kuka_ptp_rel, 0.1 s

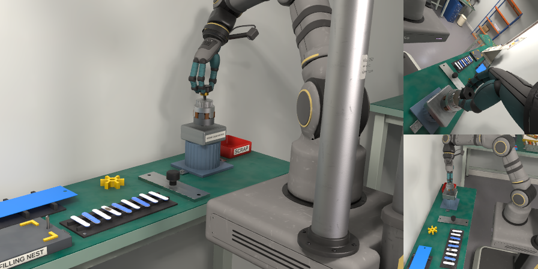R joints 31 33 12 75 25 93 -124, 466 -81 998, 0 0 -100, -19 98 0, 27, tips 14 18 104, 20 57 105, 5 59 105. Torso joints 520. Base. Camera -483 821 1264, 70 -66 -28, -68 -73 3

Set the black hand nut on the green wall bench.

PTP_REL {A1 0.00, A2 -0.09, A3 0.02, A4 -0.34, A5 0.03, A6 0.38, A7 0.20}
GRIP(12.4)
